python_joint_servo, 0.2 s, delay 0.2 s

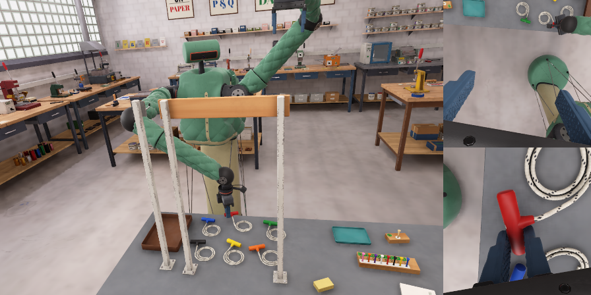R joints 94 -8 -122 91 -86 58 -23, 597 293 43, 0 0 -100, 87 50 0, 17. L joints 17 136 7 97 140 -104 9, 477 559 852, 5 -2 -100, -3 -100 2, 95. Torso joints 736. Camera 1674 683 863, -87 -32 -38, -31 95 -8
right.servo_j([1.638, -0.140, -2.126, 1.583, -1.504, 1.004, -0.403])
right.gripper.move(0.017)
left.servo_j([0.302, 2.373, 0.128, 1.688, 2.437, -1.815, 0.156])
left.gripper.move(0.095)
torso.move(0.736)

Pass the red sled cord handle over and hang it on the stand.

right.servo_j([1.703, -0.076, -1.997, 1.615, -1.312, 1.106, -0.404])
right.gripper.move(0.000)
left.servo_j([0.385, 2.247, 0.160, 1.816, 2.391, -1.648, 0.201])
torso.move(0.737)
